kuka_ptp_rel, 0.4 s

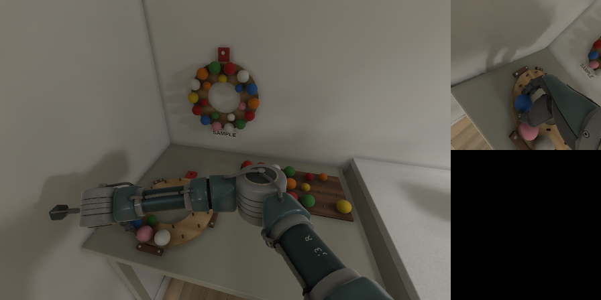R joints 80 -5 -93 84 43 -87 91, 524 218 46, 0 0 -100, 100 0 0, 35, tips 15 21 124, 24 72 126, 7 72 125, -10 43 58, -22 41 52. Torso joints 671. Base. Head -7 36. Camera 141 -12 559, 81 -11 -58, -13 -99 0

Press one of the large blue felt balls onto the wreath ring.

PTP_REL {A1 -2.23, A2 -0.15, A3 -0.68, A4 -1.30, A5 -2.05, A6 1.26, A7 -0.14}
GRIP(18.9)
SET_thumb({thumb_x 2.1, thumb_y 15.7, thumb_z -9.1})
SET_index({index_x -1.1, index_y -9.1, index_z -4.0})
SET_middle({middle_x -0.6, middle_y -8.6, middle_z -4.2})
SET_little({little_x -0.2, little_y 0.0, little_z -0.9})
